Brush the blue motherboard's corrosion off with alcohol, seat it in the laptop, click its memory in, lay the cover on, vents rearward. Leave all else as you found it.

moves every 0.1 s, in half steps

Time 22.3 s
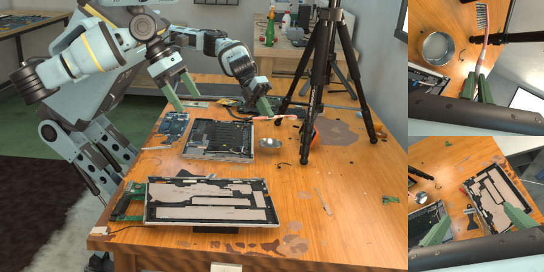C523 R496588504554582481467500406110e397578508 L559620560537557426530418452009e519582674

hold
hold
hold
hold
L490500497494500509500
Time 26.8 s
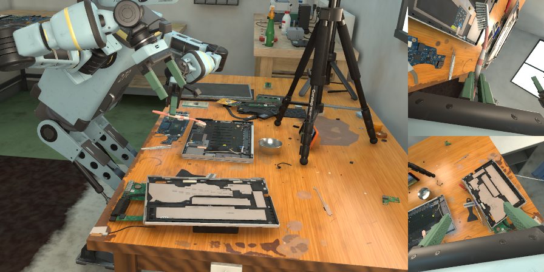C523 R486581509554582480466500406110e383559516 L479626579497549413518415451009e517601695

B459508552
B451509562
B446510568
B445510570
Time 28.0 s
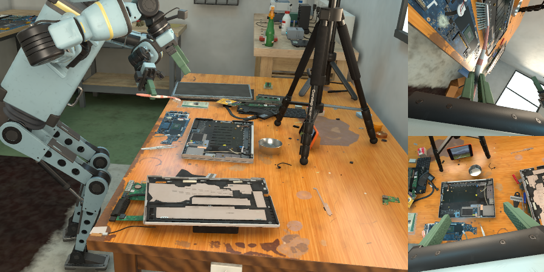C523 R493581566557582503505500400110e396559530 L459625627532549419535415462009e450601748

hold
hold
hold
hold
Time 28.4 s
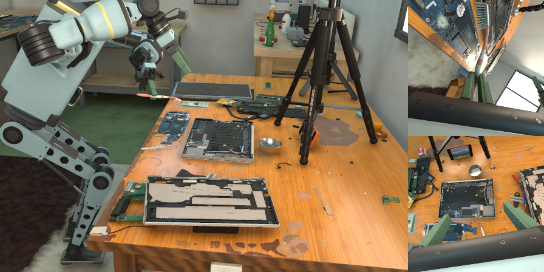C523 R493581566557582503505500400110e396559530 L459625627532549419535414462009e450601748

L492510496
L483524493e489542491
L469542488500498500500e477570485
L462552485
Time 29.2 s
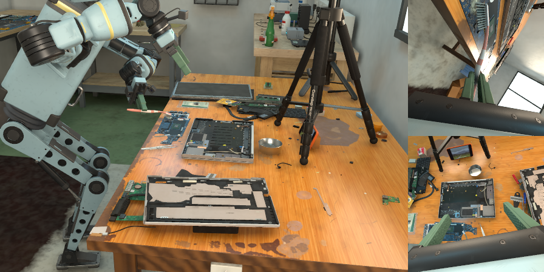C523 R493581566557582503505500400110e396558530 L450640623533549419536415462009e443619744

L499508498e492516499
hold
hold
L489500498
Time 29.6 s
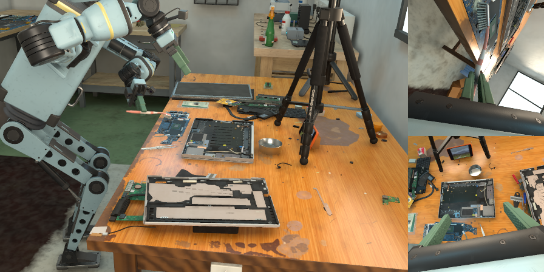C523 R493581566557582503505500400110e396559531 L450640623533549419535414462009e442621743

L480498500
L501498509
L526500516
L510500503e504492502
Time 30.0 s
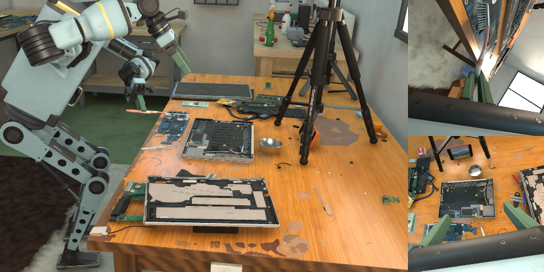C523 R493581566557582503505500400110e396559531 L450640624533549419536415462009e442621745

L479500485e500504483
L493500490e500500490
L524500505e504490509
L512500499e502496499
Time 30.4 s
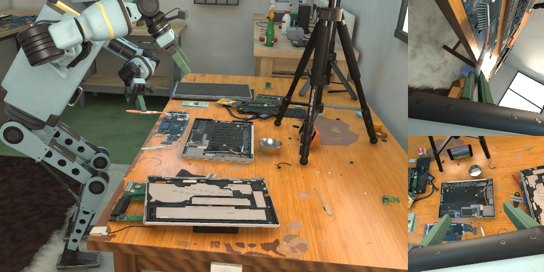C523 R493581565557582503505500400110e396558530 L450640623533549419536415462009e442620744

L484500485e498510480
L496500491e500504490
L524500505e504490509
L508500501e501496502
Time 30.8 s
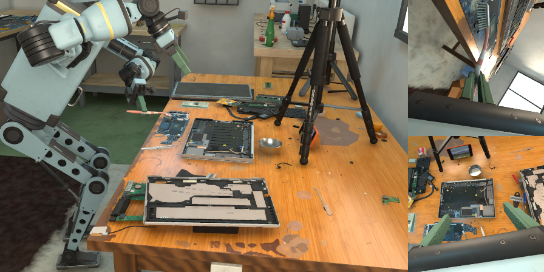C523 R493581565557582503505500400110e396559530 L451640622533549419536415462009e442620743

L479500488e497510485
L492500499e498504497
L521500515e503490518
L506502508e500498510
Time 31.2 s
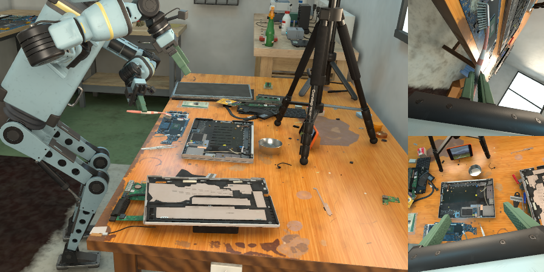C523 R493581565557582503505500400110e396559530 L451640623533549419536415462009e442620743

L475502493e495512489
L488500501e498504501
L517500517e502490520
L504500509e500498510
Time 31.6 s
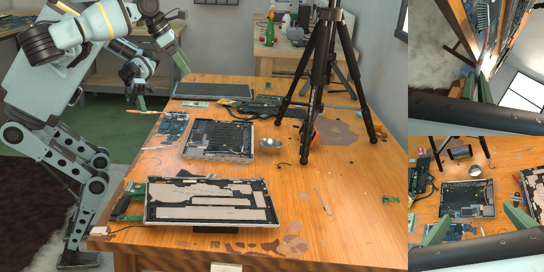C523 R493581565557582503505500400110e396559530 L450640624533549419536415462009e442620744

L478500494e495512489
L492500499e498504497
L521500512e503490515
L508502501e502496503
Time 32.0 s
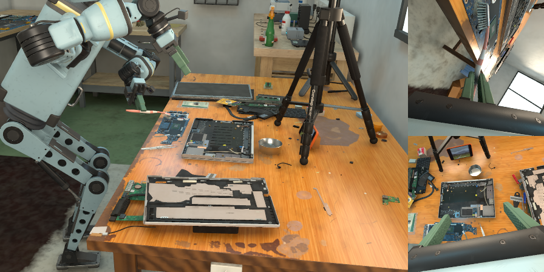C523 R493581565557582503505500400110e396559530 L450640624533549419536415462009e442620745

L479500485
L494500492
L525500507
L510500497
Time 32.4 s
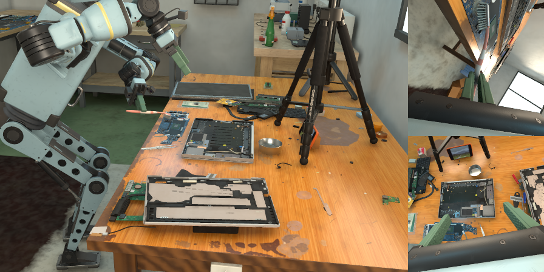C523 R493581565557582503505500400110e396559530 L450640623533549419536415462009e442621744

L483500483e499506478
L496500491e503498490
L524500505e505488511
L510502503e501496502
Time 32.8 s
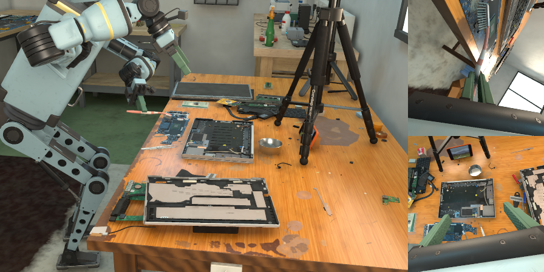C523 R493581565557582503505500400110e396559530 L451640622533549419536415462009e442620743

L479500488e495510486
L490500497e498504497
L519500513e503490518
L507502510e500498510
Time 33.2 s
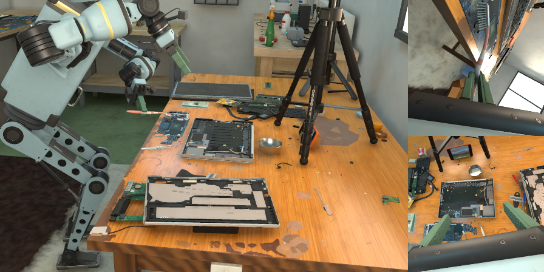C523 R493581565557582503505500400110e396558530 L451640622533549419536415462009e442620743

L476500495e496512491
L488500501e497506500
L523496518e504486522
L536482523e512472526
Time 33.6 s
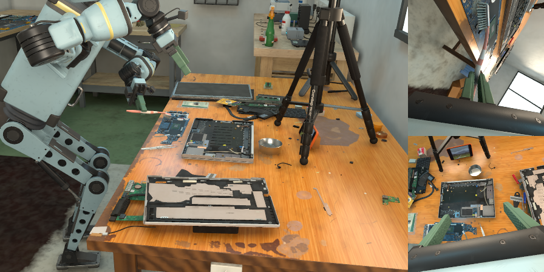C523 R493581565557582503505500400110e396558530 L451640624533549419536415462009e442620745

L533464515e519464516
L534450513e522454514
L536446516e520448518
L531456515e513460515
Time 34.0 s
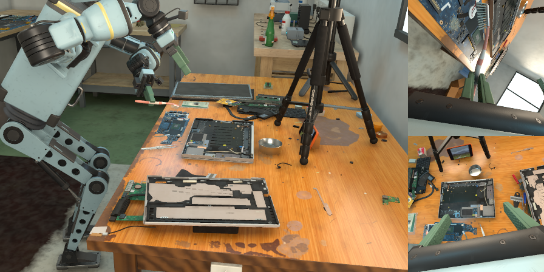C523 R493581565557582503505500400110e396558530 L458630627533549419536415462009e446611748

L520472510e510474510
L508488504
hold
hold
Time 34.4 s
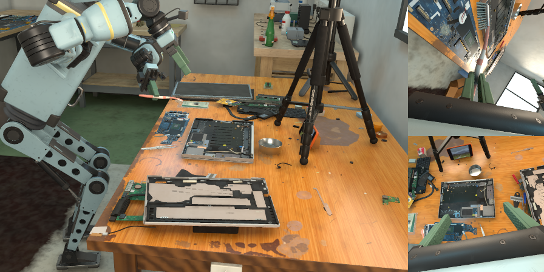C523 R493581566557582503505500400110e396559531 L461627629533549419536415462009e448607750

L500500500
hold
hold
hold
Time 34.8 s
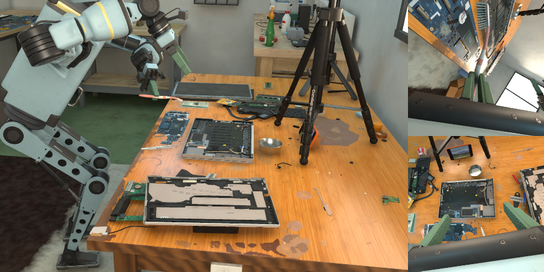C523 R493581566557582503505500400110e396559531 L461627629533549419536415462009e448607750

L500498497
hold
L500500500
hold
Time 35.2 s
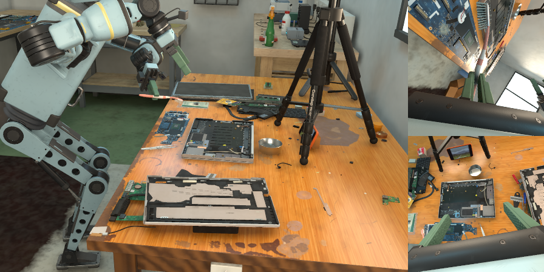C523 R493581566557582503505500400110e396559531 L461626628533549419536415462009e448607750

hold
L492508496
L484520492
L473534487
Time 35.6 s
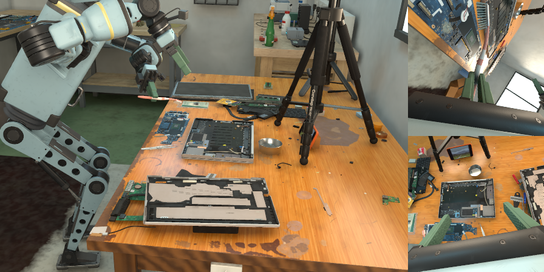C523 R493581566557582503505500400110e396559531 L459628628532549419536415462009e447609749

L464546484500498500500e481544481
L467546485e481542481
L473542487e482538486
L484532492e487526492
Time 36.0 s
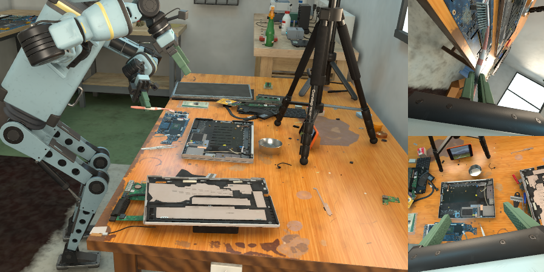C523 R493581566557582503505500400110e396559531 L453638625533549420536415463009e443618745

L489518495e492514496
L477508492e493514490
L465504489e493516483
L490502500e497504500
